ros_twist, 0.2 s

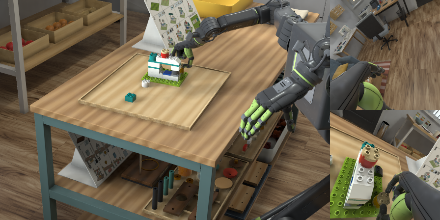R 352 -553 43, 9 5 -100, 60 -80 1, 15, tips 17 26 107, 17 67 108, 6 45 63, -10 43 56, -22 42 51. L 356 354 294, 0 0 -100, -100 0 0, 96, tips 15 12 123, 21 -106 124, 4 -106 125, -13 -107 122, -28 -104 102. Base. Camera 817 1325 912, -19 -85 -49, -98 19 4

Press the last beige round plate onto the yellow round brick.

right_twist: {linear: {x: 0.000, y: 0.000, z: -0.014}, angular: {x: 0.00, y: 0.00, z: 0.00}}
right_gripper: {position: 0.000}
right_thumb: {thumb_x: 0.000, thumb_y: 0.000, thumb_z: 0.000}
right_index: {index_x: 0.000, index_y: 0.000, index_z: 0.000}
right_middle: {middle_x: 0.000, middle_y: 0.000, middle_z: 0.000}
right_ring: {ring_x: 0.000, ring_y: 0.000, ring_z: 0.000}
right_little: {little_x: 0.000, little_y: 0.000, little_z: 0.000}
left_twist: {linear: {x: -0.002, y: 0.002, z: 0.000}, angular: {x: 0.00, y: 0.00, z: 0.00}}
left_gripper: {position: 0.096}
left_thumb: {thumb_x: 0.000, thumb_y: 0.000, thumb_z: 0.000}
left_index: {index_x: 0.000, index_y: 0.000, index_z: 0.000}
left_middle: {middle_x: 0.000, middle_y: 0.000, middle_z: 0.000}
left_ring: {ring_x: 0.000, ring_y: 0.000, ring_z: 0.000}
left_little: {little_x: 0.000, little_y: 0.000, little_z: 0.000}
cmd_vel: {linear: {x: 0.000, y: 0.000}, angular: {z: 0.00}}
